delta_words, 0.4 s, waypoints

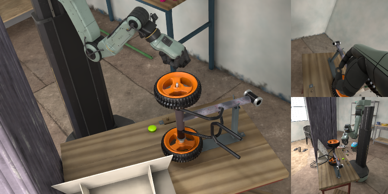R 18 925 1232, 6 100 8, 88 -1 -48, 7, tips 22 37 128, 24 72 130, 8 54 77, -14 50 69. Base. Camera 1959, -8 66 75, 99 12 0

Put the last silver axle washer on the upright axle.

R left 1 up 73 near 71 tipaway 1 cw 14 tipright 1 close 7t500503499i500498499m500500500r500500500 B500500500
